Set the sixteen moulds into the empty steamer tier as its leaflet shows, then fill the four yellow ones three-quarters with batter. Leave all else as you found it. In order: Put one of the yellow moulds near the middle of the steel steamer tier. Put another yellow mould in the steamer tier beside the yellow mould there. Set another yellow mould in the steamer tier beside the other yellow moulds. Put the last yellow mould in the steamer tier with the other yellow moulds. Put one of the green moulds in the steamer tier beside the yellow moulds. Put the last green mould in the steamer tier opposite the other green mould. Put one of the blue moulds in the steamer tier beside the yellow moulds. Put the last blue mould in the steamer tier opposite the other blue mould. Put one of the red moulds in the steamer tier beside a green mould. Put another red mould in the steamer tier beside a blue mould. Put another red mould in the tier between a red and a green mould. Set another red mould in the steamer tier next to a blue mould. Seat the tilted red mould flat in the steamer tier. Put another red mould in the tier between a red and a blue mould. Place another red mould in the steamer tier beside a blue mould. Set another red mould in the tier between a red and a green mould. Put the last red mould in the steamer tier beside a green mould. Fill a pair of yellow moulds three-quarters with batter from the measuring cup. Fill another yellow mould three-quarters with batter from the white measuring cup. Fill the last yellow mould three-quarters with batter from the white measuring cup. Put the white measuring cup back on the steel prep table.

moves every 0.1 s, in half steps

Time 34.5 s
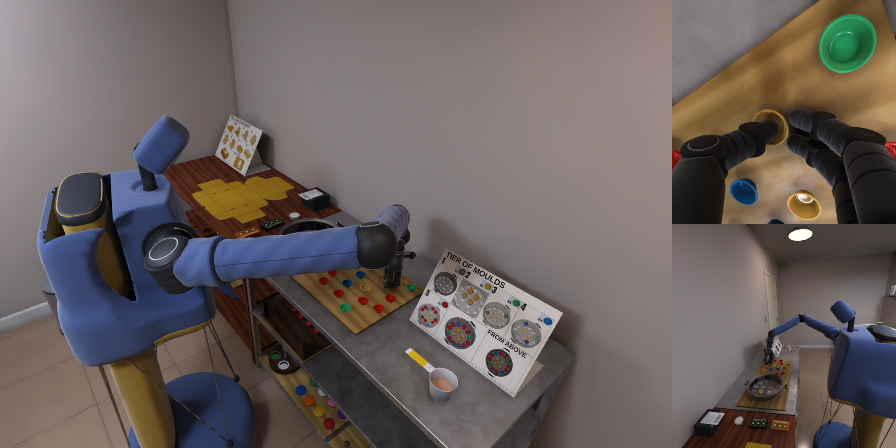C532 R557766573497597524513524404009t500483677i515515677m485514677e522643457

R498504502
Ri500502501m500502501
Rm500503501
Rt500505500i500497501m500497501
hold
Rt500505500i500497501m500497501
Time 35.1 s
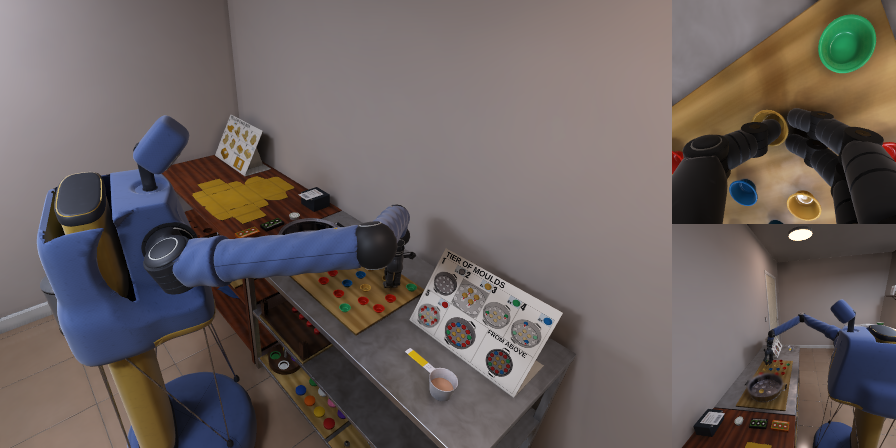C532 R558766573497597524513524404003t500486677i515512677m485512677e522644457

R496502501t500505500i500497501m500496501
R496486501t500504500i500497501m500496501
R496460501t500501500i500500501m500500501e495478497
R493430503t500503498i500499498m500499498
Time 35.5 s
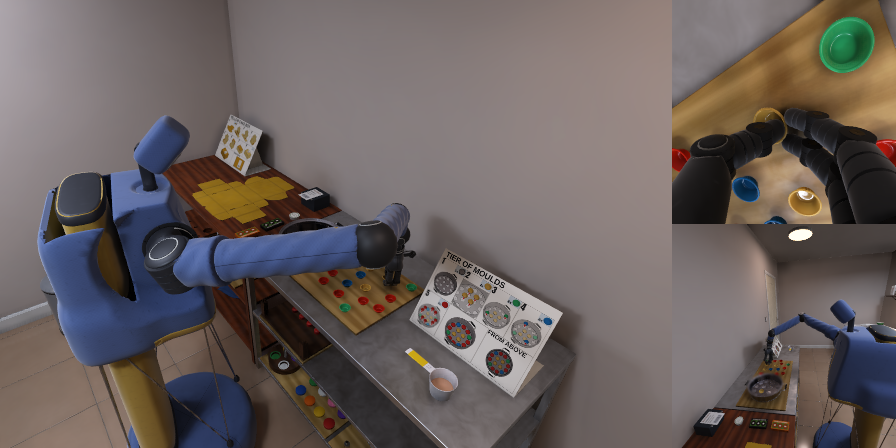C532 R558763573497597524513524404000t500490677i515510679m485509679e522641456

R488410506t500505498i500497498m500498498
R473410519
R454422539i500497499m500496499
R435446553i500496499
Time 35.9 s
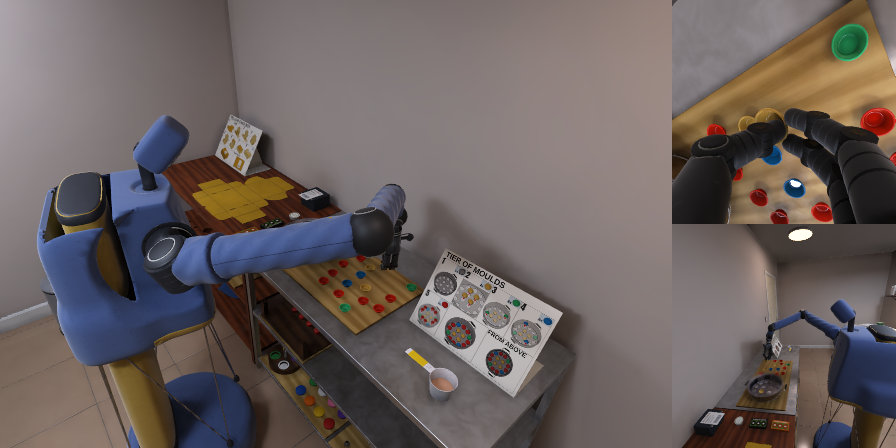C532 R552745577497597524513525404000t500491677i515509677m485509678e519632457

R425464561t500504498e497478542
R418478563e500486547
R417484565e501492549
R415490565e502494554
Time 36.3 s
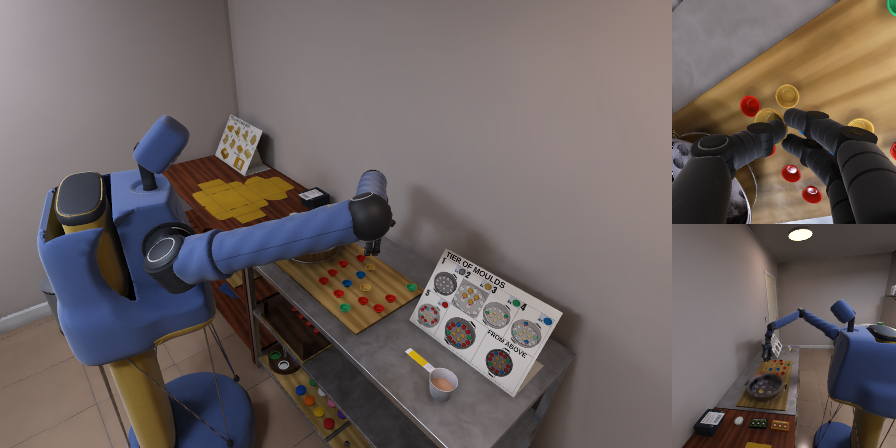C532 R535740591497597524513524404000t500491676i515509678m485508678e518628466

R417494565e502498556
R416494565e501500560
R416494565e498500561
R417492565e498500563
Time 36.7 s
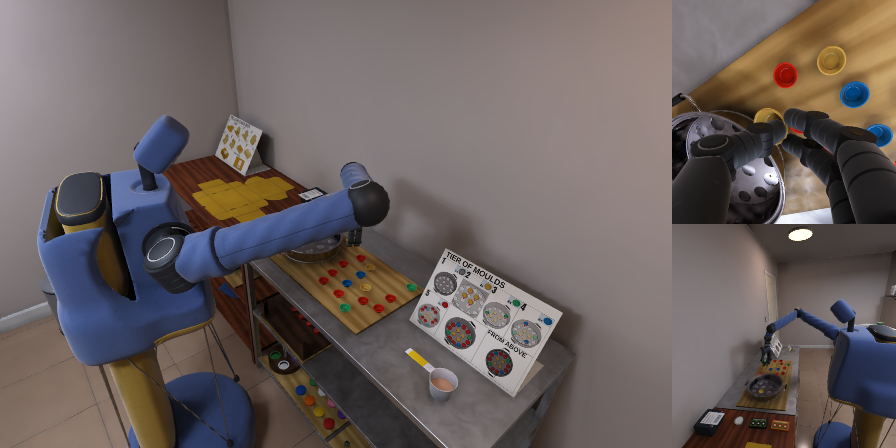C532 R518739605497597524513524404000t500491676i515509678m485508678e518626480

R415494565e495498567
R416494563
R417494565
R420502564
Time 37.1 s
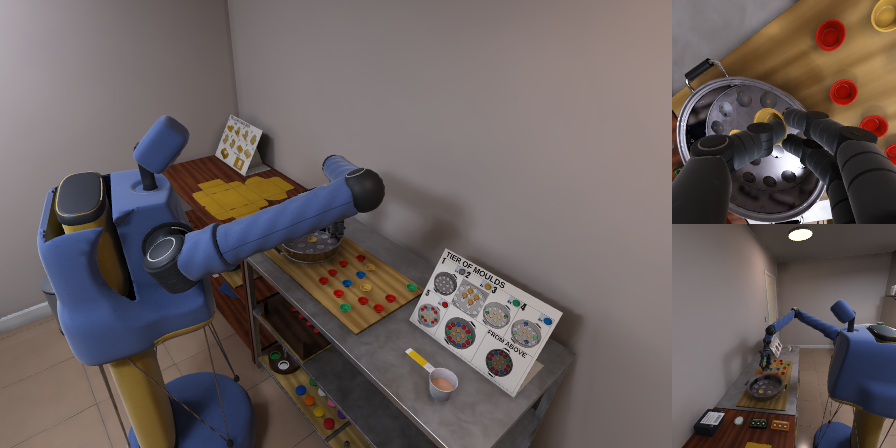C532 R500738619497597524513524404000t500491676i515509678m485508678e516625495

R420514562
R433534550e493520566
R458558531
R480564514
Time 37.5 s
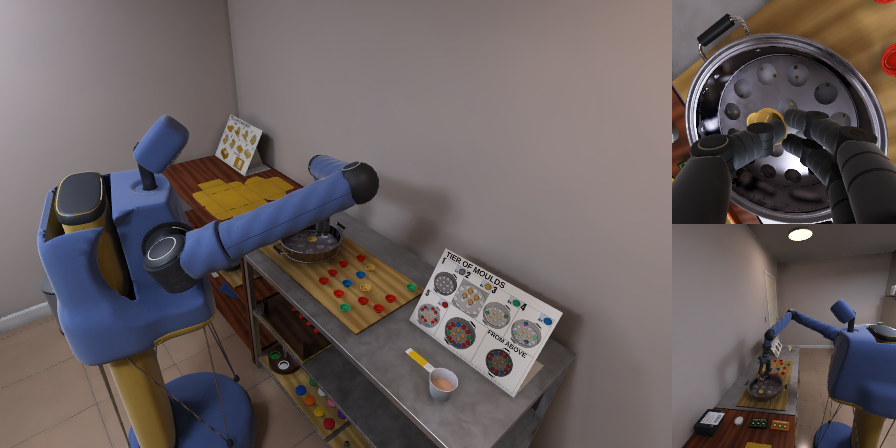C532 R486746630497597524513524404000t500491676i515509678m485508678e515628510

R495552505
R498534500
hold
hold
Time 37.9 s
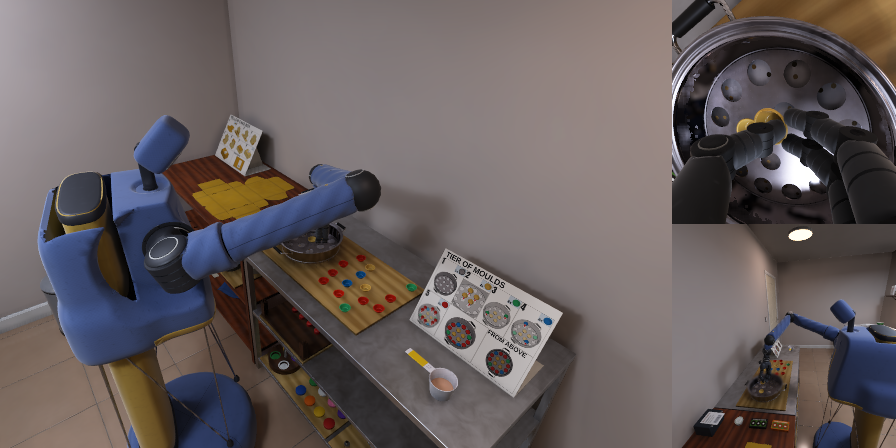C532 R486754631497597524513524404000t500491676i515509678m485508678e516634512

R496498501
hold
hold
hold
R500498500
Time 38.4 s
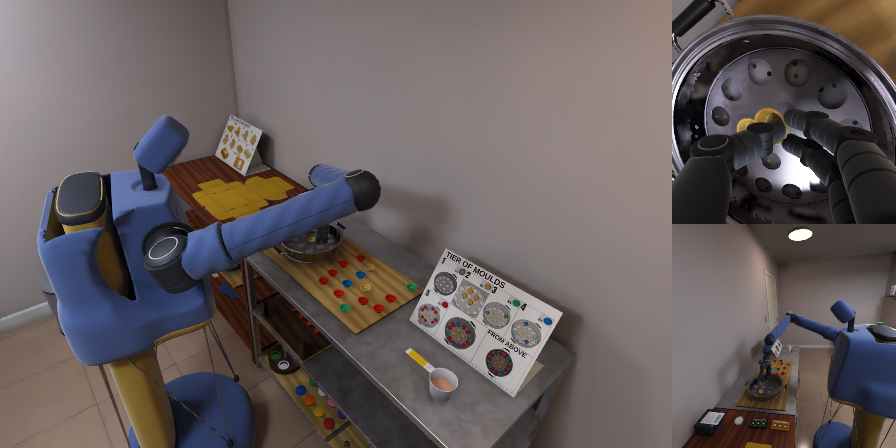C532 R486754631497597524513524404000t500491676i515509678m485508678e516634512

hold
R498498500
hold
hold
R496512501
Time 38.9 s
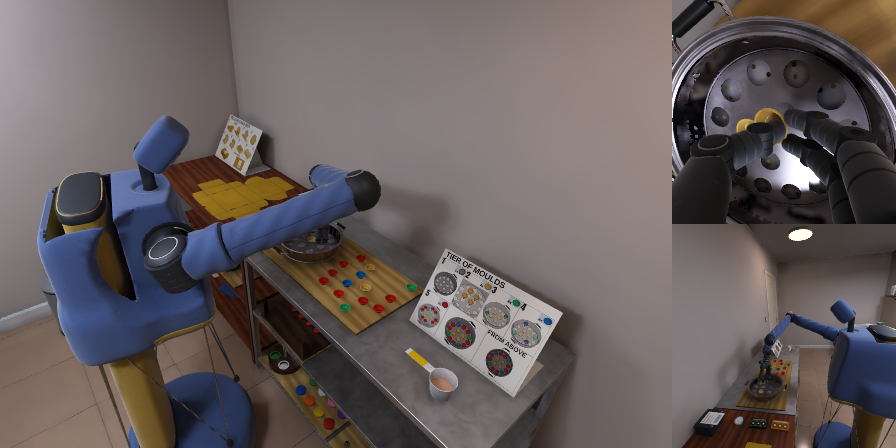C532 R486754631497597524513524404000t500491676i515509678m485508678e516634512

R495524503
R495530503
R497528503
R496524501
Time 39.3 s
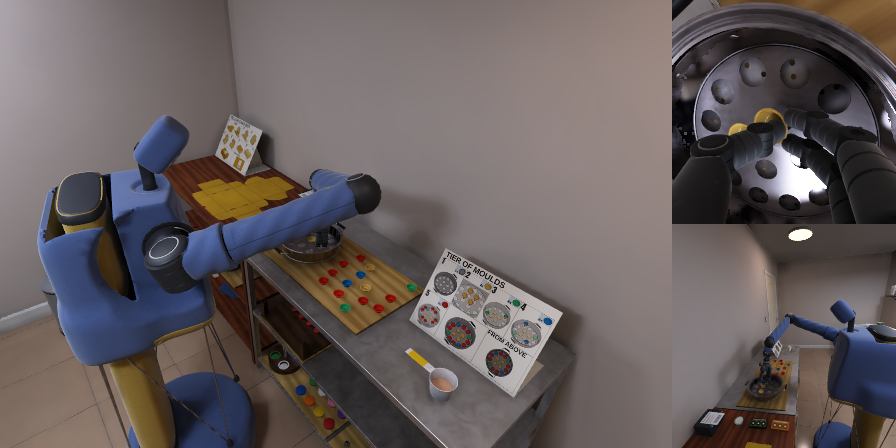C532 R486761631497597524513524404000t500491676i515509678m485508678e517638513

R496516501
R498506500e502506500
Re500500502
hold
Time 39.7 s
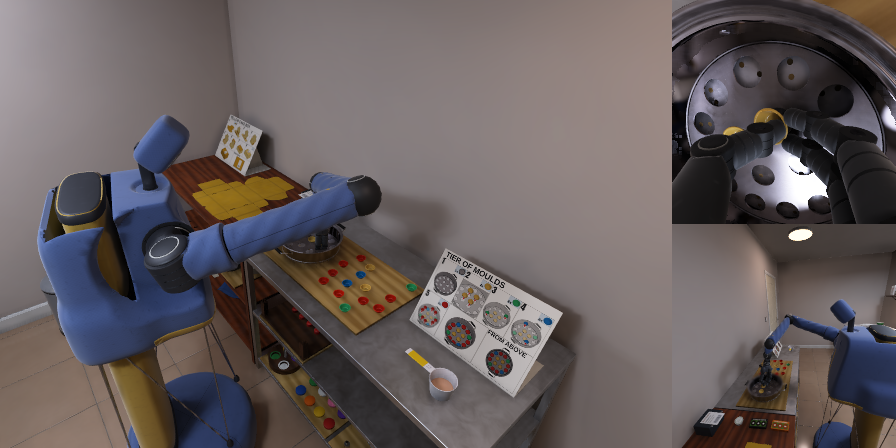C532 R486763631497597524513524404000t500491676i515509678m485508678e517639514

R498498502t500503499m500496498
Rt500502499i500497499
Rt500501500i500499500m500499500
Rt500499500i500501500m500501500
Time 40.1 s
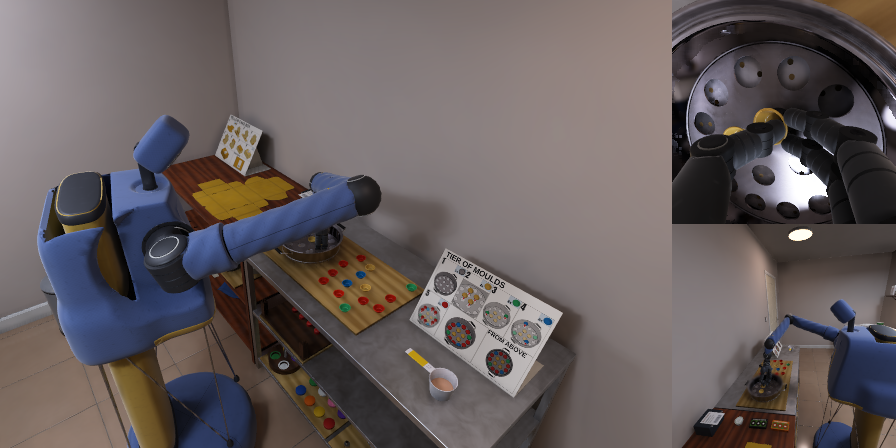C532 R486763631497597524513524404000t500490677i515509678m485508678e517639514

Rt500498500i500502500m500503500
Rt500497500i500504500m500504500
Rt500496500i500505500m500505500
Rt500494500m500505500
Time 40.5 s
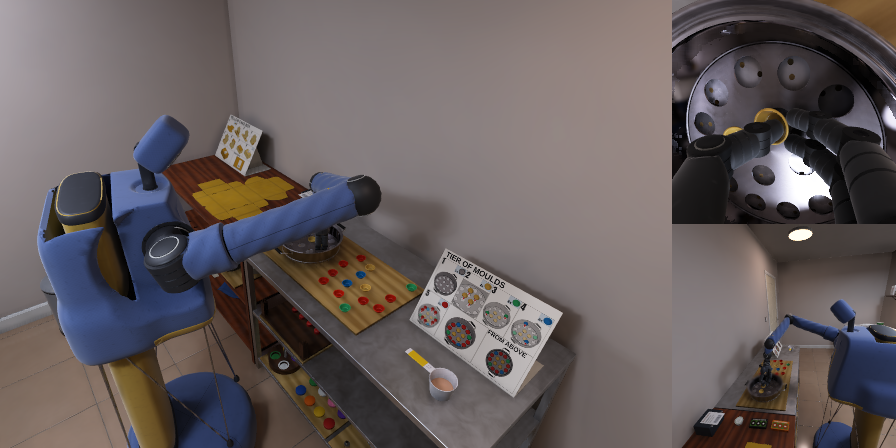C532 R486763631497597524513524404003t500487677i515512678m485512678e517639514

Ri500503500
hold
hold
R498494500i500501500
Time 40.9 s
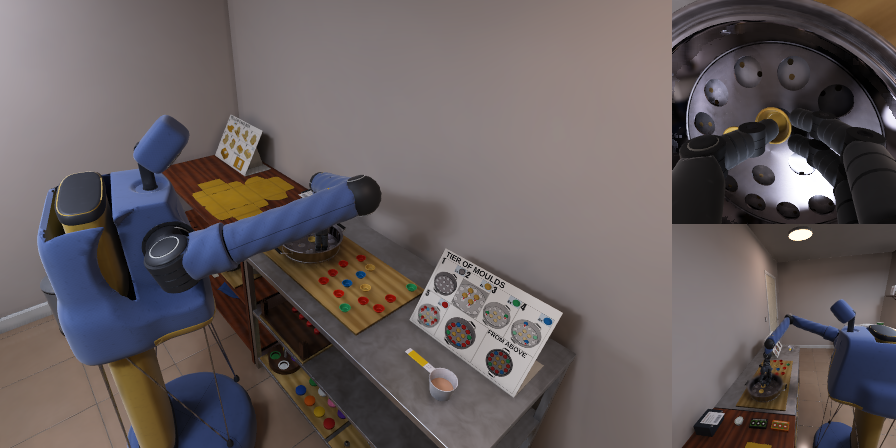C532 R486763631497597524513524404010t500483677i515515678m485515678e517639514

R498474500
R498450502
R498428502
R500414498500498500500
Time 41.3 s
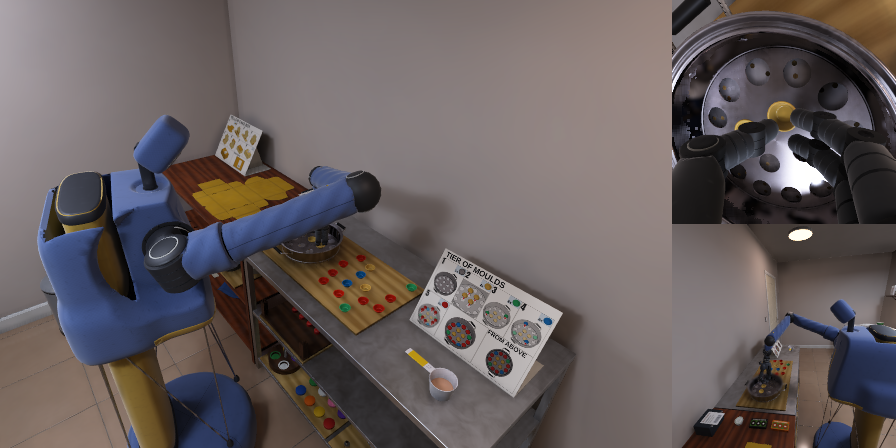C532 R486754631497597524513525404011t500483677i515516678m485515678e516634512

R518414486498492500500e490446465
R538426470498488500500
R557456456500488502500
R572484445500486502500
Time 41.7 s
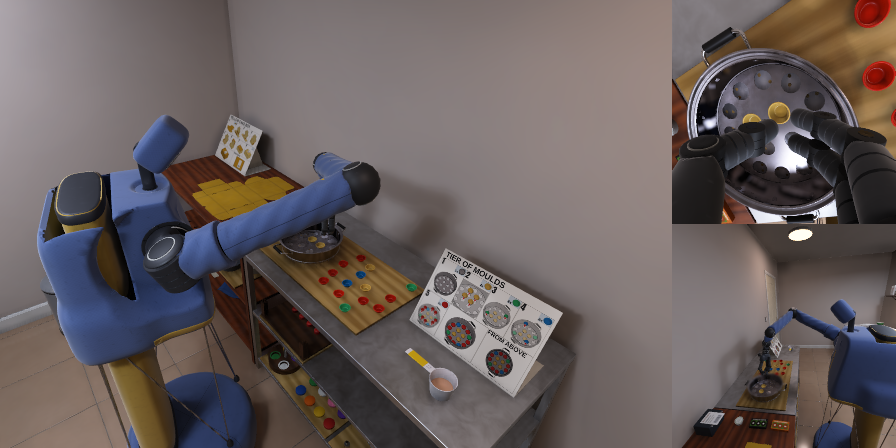C532 R494739624495597524520524405011t500482677i515516678m485515678e515625501

R579500440500486500500
R579504440500486500500e511504435
R577504440500484500500
R577504440498484498500
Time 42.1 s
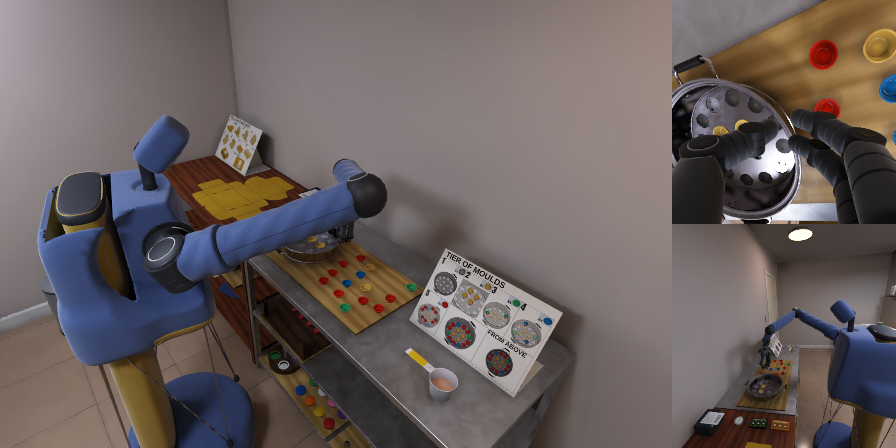C532 R511740611492597524531525408011t500482677i515516678m485515678e518625486

R577508440498484498500
R575510439498484500500
R575516441500486500500
R572524445500488500500e504512464
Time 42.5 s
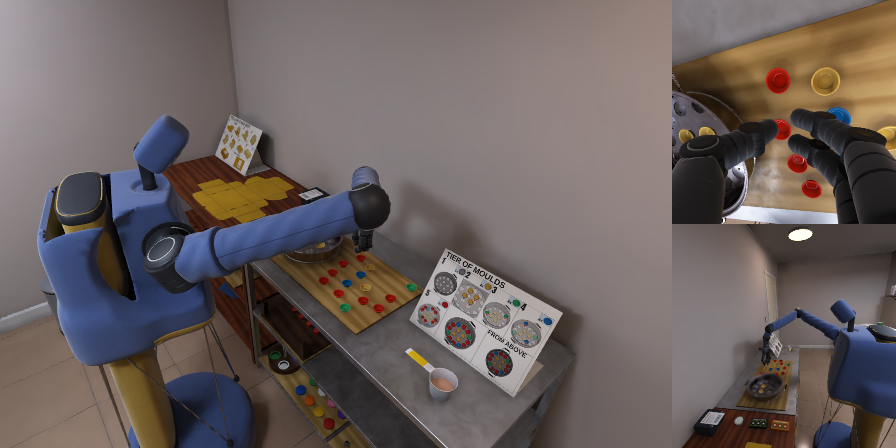C532 R528742597489597522541525412011t500482677i515516678m485515678e519627474

R563536451500488500500
R550542462498490498500
R528544478498492498500
R512536491
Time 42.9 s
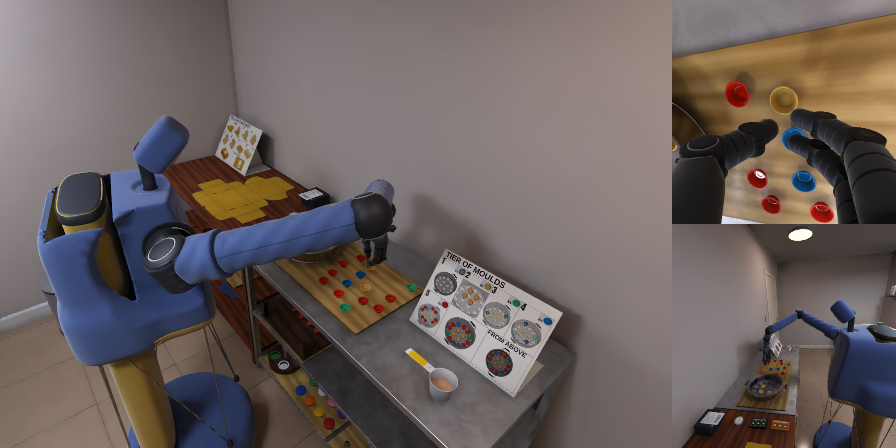C532 R539752589488597521548524416011t500482677i515516678m485516678e520631471

R502520498
hold
hold
hold
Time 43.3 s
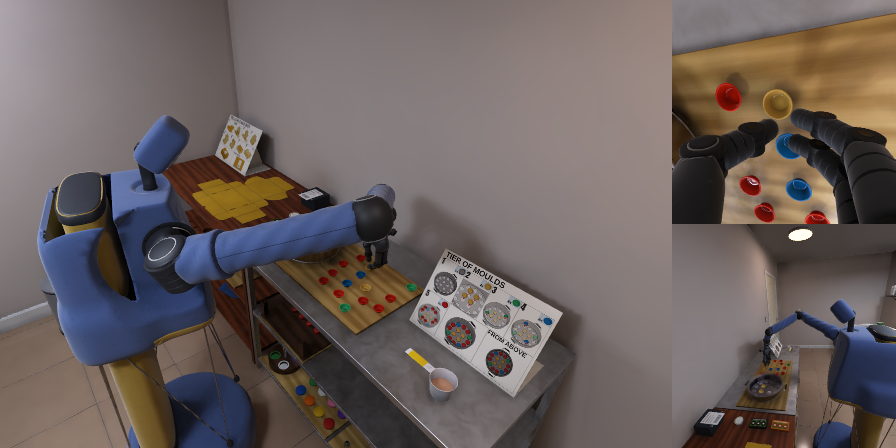C532 R540755588488597521548524416011t500482677i515516678m485516678e520633471

hold
hold
hold
R496496501
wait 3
R504514509
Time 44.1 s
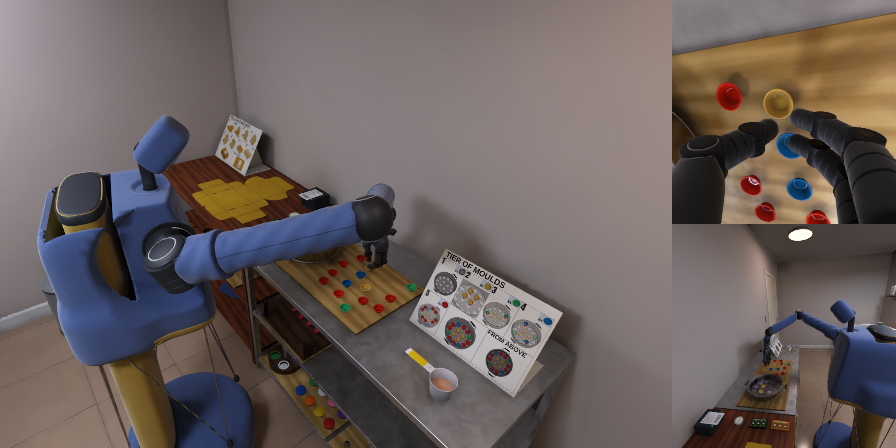C532 R540754588488597521548524416011t500482677i515516678m485516678e520633471

R513530515
R511540515
R506540510
R499536504
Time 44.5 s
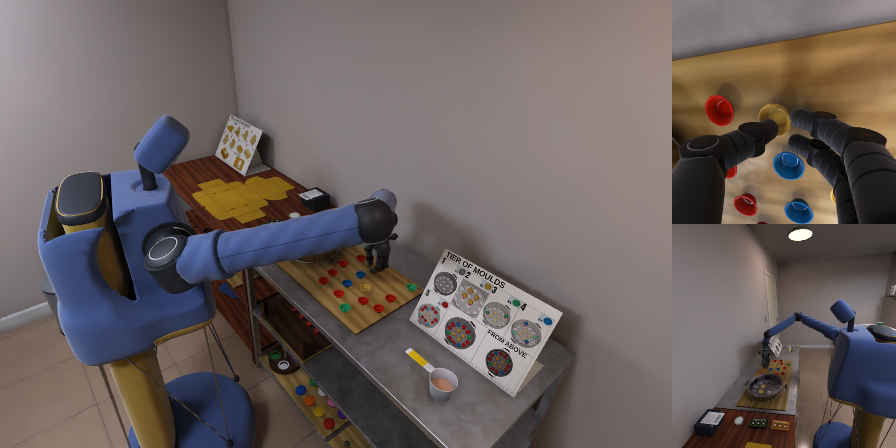C532 R542763591488597520548524416011t500482677i515516678m485516678e522638475

R500524502
R498512502
hold
Ri500501501m500501501
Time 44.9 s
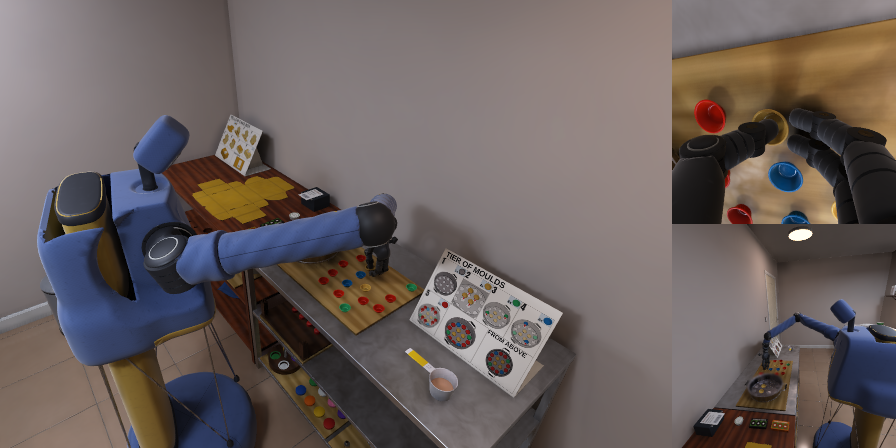C532 R543766591488597521548524416010t500482677i515515677m485515677e523640476

hold
Rt500505500i500498501m500498501
Ri500497501m500497501
Rt500505500i500497501m500496501
Rt500505500i500496501m500496501
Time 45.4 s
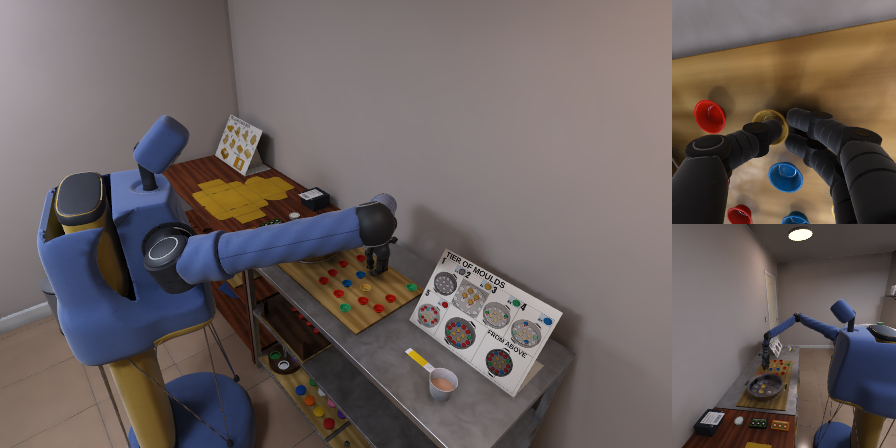C532 R543766591488597521548524416002t500487677i515512678m485511678e523640476

R496498501t500505500i500496501m500496501
R496476501t500501500i500501500m500499500
R496448501t500503498i500499499m500498499
R493422503t500505497i500497498m500497498e487458493
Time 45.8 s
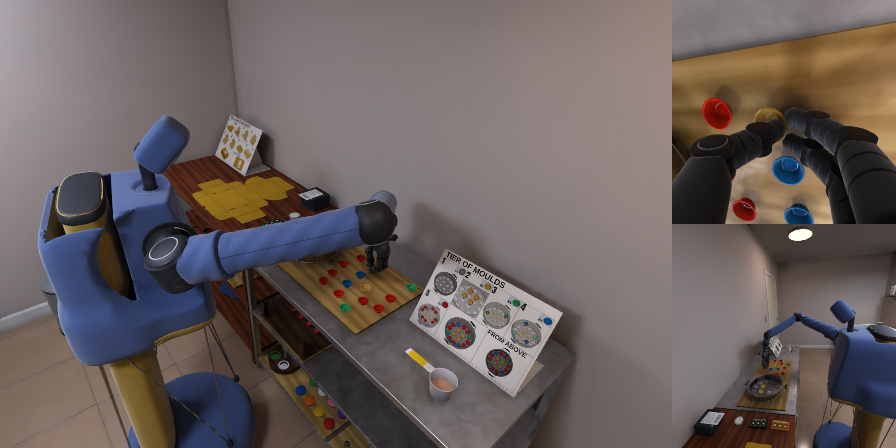C532 R543761591488597521548524416000t500490677i515510678m485509678e522637475

R484412507e484452496
R461416520500502500500i500496499m500496499e487462503
R440432531e489470512
R425450540500504500500e491476523
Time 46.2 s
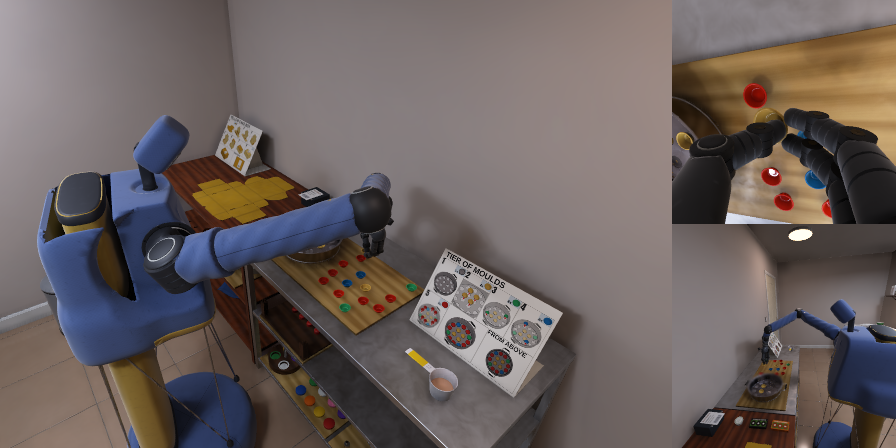C532 R535744595489597521547524415000t500491676i515509678m485508678e519627475

R416468544500504502500
R410482545500504502500
R407488547500504500500
R407492547500504500500
